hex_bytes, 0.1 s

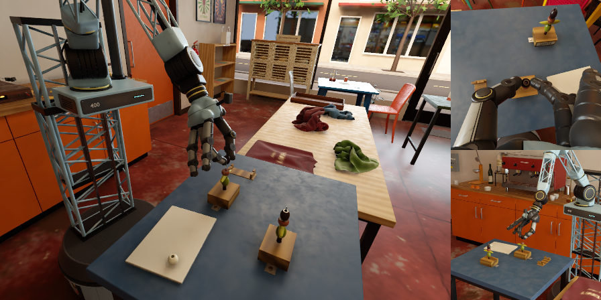R 19 320 589, 47 80 -37, -59 -3 -80, 14, tips 0 -19 176, 30 113 166, 0 18 178, -30 105 171. Camera 472, 3 46 89, 100 -6 0

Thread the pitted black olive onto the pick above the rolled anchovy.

7EE802818800800800FFC800800800800800800800800800800800800
